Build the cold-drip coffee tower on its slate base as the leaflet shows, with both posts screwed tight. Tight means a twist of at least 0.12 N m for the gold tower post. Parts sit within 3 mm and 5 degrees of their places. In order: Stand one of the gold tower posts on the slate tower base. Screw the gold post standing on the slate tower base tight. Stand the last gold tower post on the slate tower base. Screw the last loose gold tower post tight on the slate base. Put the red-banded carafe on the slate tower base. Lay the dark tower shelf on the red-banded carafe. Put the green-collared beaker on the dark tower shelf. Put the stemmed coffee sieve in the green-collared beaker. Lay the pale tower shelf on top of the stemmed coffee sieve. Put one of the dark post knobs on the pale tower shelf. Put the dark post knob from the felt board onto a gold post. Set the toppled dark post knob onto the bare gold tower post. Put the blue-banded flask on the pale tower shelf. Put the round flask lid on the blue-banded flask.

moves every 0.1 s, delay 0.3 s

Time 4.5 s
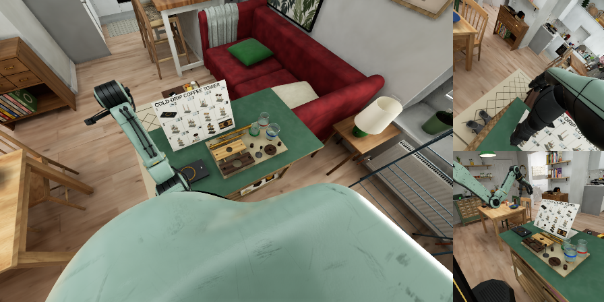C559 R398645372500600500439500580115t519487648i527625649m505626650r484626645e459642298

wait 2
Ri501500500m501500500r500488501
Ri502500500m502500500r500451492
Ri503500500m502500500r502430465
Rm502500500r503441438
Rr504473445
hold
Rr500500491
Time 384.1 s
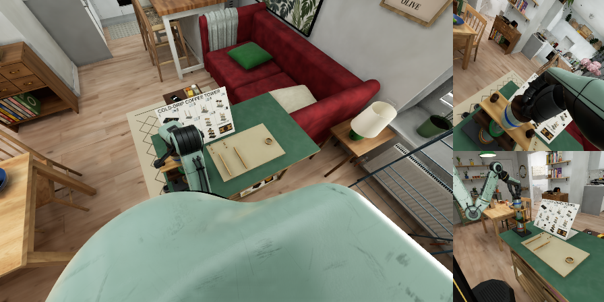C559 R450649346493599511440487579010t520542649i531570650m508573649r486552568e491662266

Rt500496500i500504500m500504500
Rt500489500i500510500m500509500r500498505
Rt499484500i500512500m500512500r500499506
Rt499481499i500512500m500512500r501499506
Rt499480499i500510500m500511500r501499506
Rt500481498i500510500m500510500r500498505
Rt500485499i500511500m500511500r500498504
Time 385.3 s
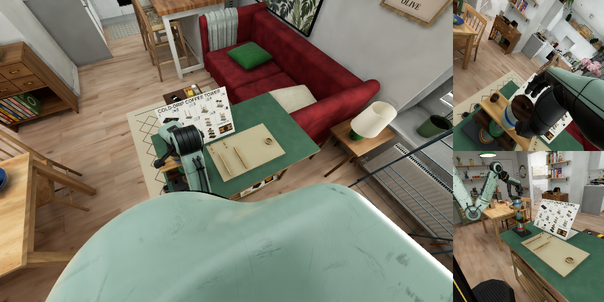C559 R450649346493599511440487579074t519508648i531600650m508603650r487548579e491662266

Rt500490500i500510500m500510500
Rt500490500i500510500m500510500
Rt500490499i499507500m500509500
Rt500492499i499504500
Ri500505499
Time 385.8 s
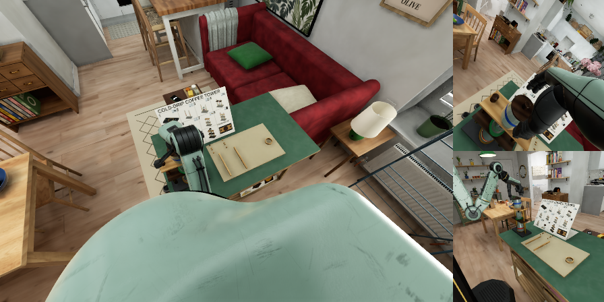C559 R450649346493599511440487579105t519495649i531618650m508620650r486548580e491662266

hold
R500498500
R500492500
R500487501
R501485502
R503487505
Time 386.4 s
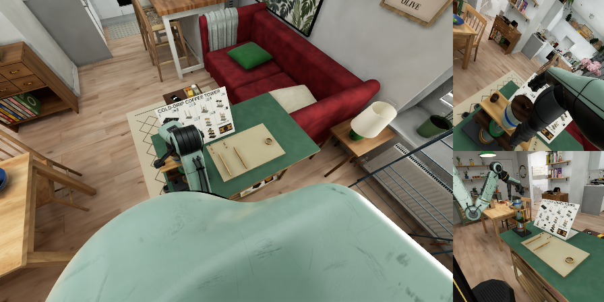C559 R450648346493599511440487579115t519487647i531626649m508625650r486548580e490662267

R508491511
R515495517500500501500
R522498523
R529501526
R534501527500500501500
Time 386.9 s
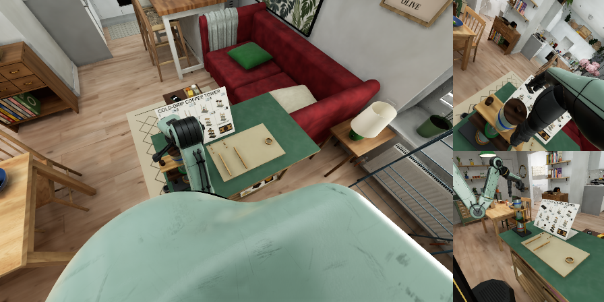C559 R453642349493599511440487579115t519487647i531626649m508625650r486548580e490659276

R535501524
R533500519501500500500
R528499514501500500500
R520499509
R513500506
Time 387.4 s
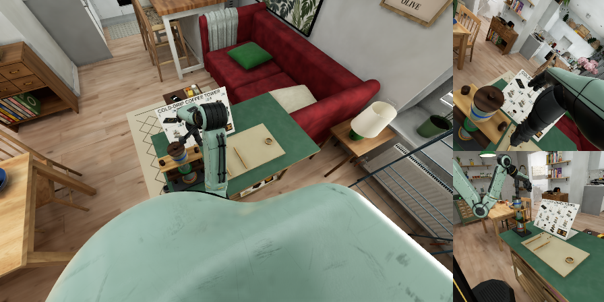C559 R470642363491599511440486579115t519487647i531626649m508625650r486548580e497657283

R506499503
hold
hold
hold
hold
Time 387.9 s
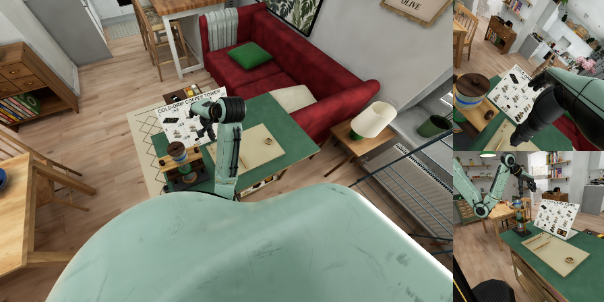C559 R478641367491599512440485579115t519487647i531626649m508625650r486548580e500656286

hold
hold
hold
hold
hold
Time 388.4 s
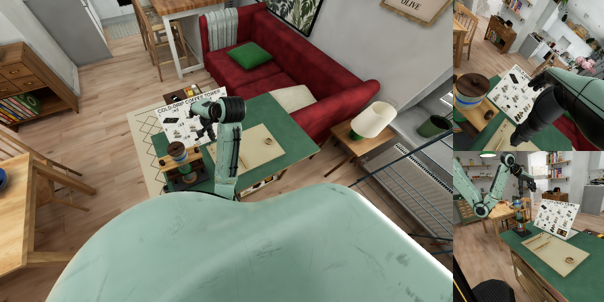C559 R478641367491599512440485579115t519487647i531626649m508625650r486548580e500656286

hold
hold
hold
hold
hold
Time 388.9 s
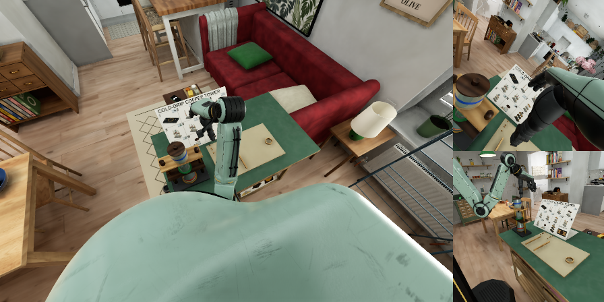C559 R478641367491599512440485579115t519487647i531626649m508625650r486548580e500656286

done
